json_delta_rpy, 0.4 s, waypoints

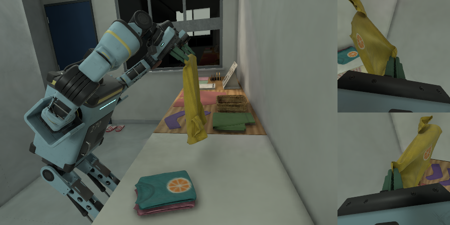R 602 -119 490, 69 34 -64, -71 14 -69, 4. L 601 147 490, 69 -34 -64, 71 13 69, 3. Base. Camera 724 -956 556, -22 92 -31, 97 21 -7

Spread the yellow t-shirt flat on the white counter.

{"right": {"position": {"x": -0.3, "y": 0.0, "z": 0.0}, "rotation": {"roll": 0.0, "pitch": -0.1, "yaw": 0.0}}, "left": {"position": {"x": 0.0, "y": 0.2, "z": 0.1}, "rotation": {"roll": 0.0, "pitch": -0.1, "yaw": 0.0}, "grip": 0.00}, "base": {"forward": -0.1, "left": -0.1, "turn_left": 0.0}}
